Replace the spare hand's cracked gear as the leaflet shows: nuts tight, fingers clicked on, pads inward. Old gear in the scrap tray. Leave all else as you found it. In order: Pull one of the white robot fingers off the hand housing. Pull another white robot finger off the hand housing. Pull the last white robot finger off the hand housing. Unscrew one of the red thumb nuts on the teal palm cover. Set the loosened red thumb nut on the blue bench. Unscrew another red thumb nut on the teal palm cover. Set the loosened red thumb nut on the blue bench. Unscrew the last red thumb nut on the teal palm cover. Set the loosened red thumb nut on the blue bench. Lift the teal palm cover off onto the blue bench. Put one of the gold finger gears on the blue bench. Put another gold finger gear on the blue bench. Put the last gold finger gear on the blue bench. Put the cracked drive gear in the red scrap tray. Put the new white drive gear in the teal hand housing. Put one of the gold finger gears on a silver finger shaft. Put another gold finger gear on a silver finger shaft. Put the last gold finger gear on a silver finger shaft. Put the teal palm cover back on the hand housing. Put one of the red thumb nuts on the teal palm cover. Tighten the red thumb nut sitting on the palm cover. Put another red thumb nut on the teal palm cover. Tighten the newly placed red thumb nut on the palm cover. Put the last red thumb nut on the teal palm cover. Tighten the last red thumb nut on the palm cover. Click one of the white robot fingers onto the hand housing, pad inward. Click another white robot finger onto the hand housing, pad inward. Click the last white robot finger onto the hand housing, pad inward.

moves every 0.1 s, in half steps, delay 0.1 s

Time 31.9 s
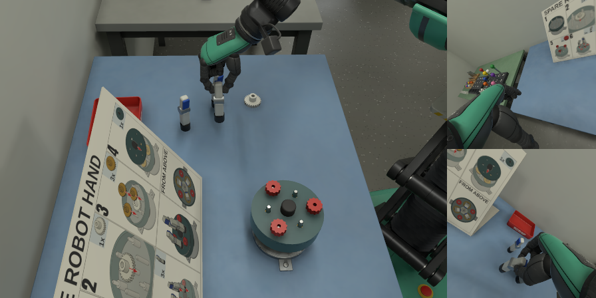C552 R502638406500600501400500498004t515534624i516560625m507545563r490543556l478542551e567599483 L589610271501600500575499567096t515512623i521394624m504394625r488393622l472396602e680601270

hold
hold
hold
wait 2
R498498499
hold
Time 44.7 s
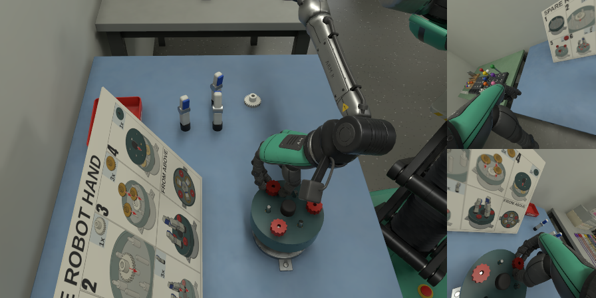C552 R528641347498600501419497559021t515526625i524562626m506562626r490540566l479540559e541576414 L589610271501600500575499567096t515512623i521394624m504394625r488393622l472396602e680601270

R503500499500454500500t503527490i498487495m499488494
R502498501498424499500i498486495r500500497l501500498
R502498501498400499500t502525491m500488495r500500497l501501498e497496591
R502498501498386499500l501501498
R502498501498382499500t501524491r500500497l500500498e508518612
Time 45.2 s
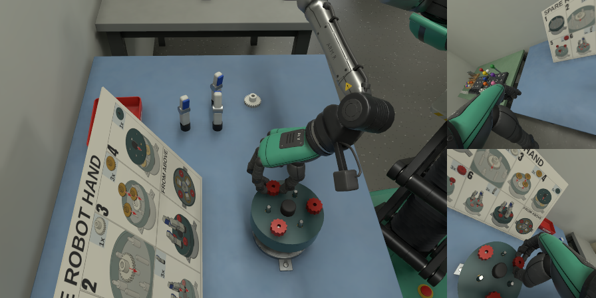C552 R528641346498600501402498521017t516530624i524562625m506562625r490540562l479540556e541576427 L589610271501600500575499567096t515512623i521394624m504394625r488393622l472396602e680601270

R502500501498386499500l500500498
R502498501497392501500t500524491r500501497l500500498e517524589
R502498501497398501500
R502498501498408499500i497485495r500501498l500501498
R501498503498416499500
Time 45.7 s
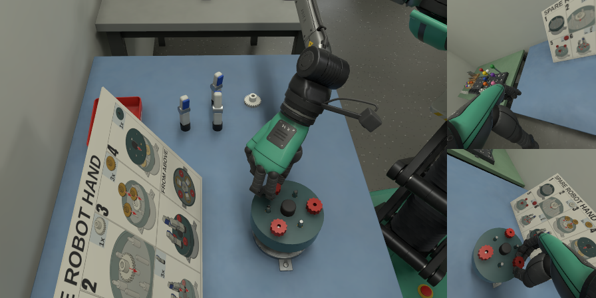C552 R528642347498600502433500426017t516530624i524562625m506562625r490541558l479540553e544581451 L589610271501600500575499567096t515512623i521394624m504394625r488393622l472396602e680601270

R499498502498418499500
R499498502498418499500r499501499
R499498502499420497500
R499498502501414498500
R497498501501402498500
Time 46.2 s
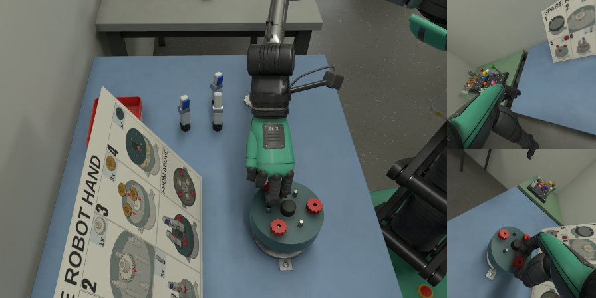C552 R529642347498600502514502401017t515530624i524562626m506562625r490542556l478541551e544585451 L589610271501600500575499567096t515512623i521394624m504394625r488393622l472396602e681601270

R497498501501392498500e478506415
R497498501499386497500
R497498501501382498500e488504386
R497500501501380498500
R497498501503388499500t500523492m500487494r500501499e508498388
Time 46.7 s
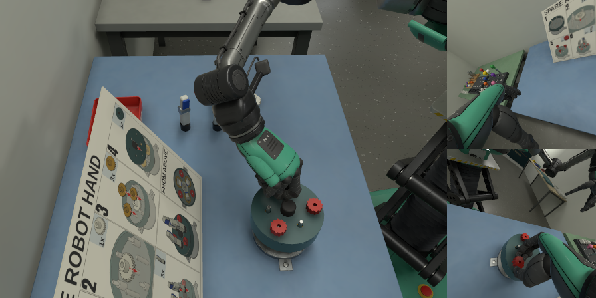C552 R529642347499600501591502459017t515531624i524562626m506562625r490542556l478541551e539587429 L589610271501600500575499567096t515512623i521394624m504394625r488393622l472396602e680601270

R497498501503410499500
R497498501502436501500t500514496i498490497m500492497
R497498501502468501500t500502500i500498500m499498500r500499500
R497498501502502501500t501499500i500501500m499500500
R499494502503536499500t501499500i500501500m500501500
